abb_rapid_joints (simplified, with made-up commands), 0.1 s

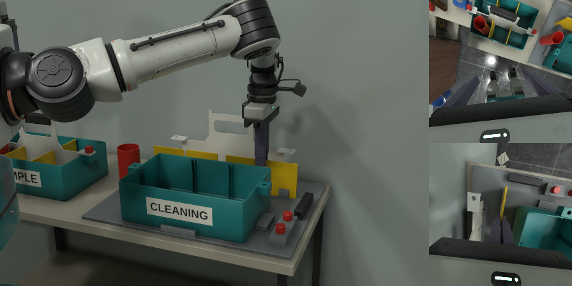R joints -39 108 14 75 112 -69 106, 404 -604 915, 0 0 -100, -90 44 0, 3. L joints 118 12 -85 93 -62 98 -96, 369 -5 1147, 0 0 -100, 0 -100 0, 128. Torso joints 384. Base. Camera -713 -421 1376, 94 -6 -33, -7 -100 -2
T_ROB_R: MoveAbsJ [-39.4,108.3,14.2,75.2,111.7,-69.0,105.6], v10, fine, tool0;
T_ROB_R: g_MoveTo 3.3;
T_ROB_L: MoveAbsJ [117.8,12.3,-85.4,93.2,-61.9,98.2,-95.9], v10, fine, tool0;
T_ROB_L: g_MoveTo 128.0;
Set_torso [383.9];
Set_base [0.0,0.0,0.0];

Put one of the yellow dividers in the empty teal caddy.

T_ROB_R: MoveAbsJ [-38.7,108.2,14.0,75.3,111.6,-69.5,105.6], v30, fine, tool0;
T_ROB_R: g_MoveTo 0.0;
T_ROB_L: MoveAbsJ [117.8,12.3,-85.4,93.3,-61.9,98.2,-95.9], v10, fine, tool0;
Set_base [-0.2,0.0,0.0];
